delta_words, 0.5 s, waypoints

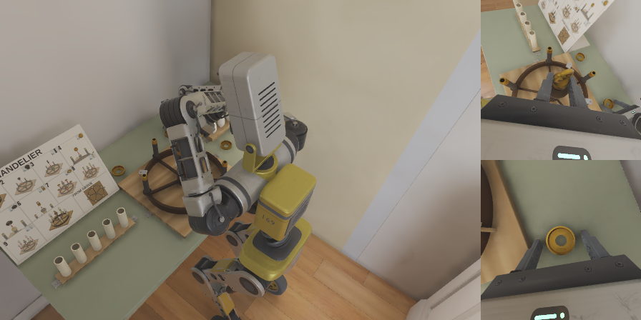R -234 1129 1183, -36 88 -32, -67 -1 74, 76. L -134 878 897, -70 67 -22, -30 0 95, 29. Base. Camera 1147, 6 74 67, 100 -8 0

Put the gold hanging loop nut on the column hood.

R right 0 L down 8 tipaway 0 close 10 B500500500
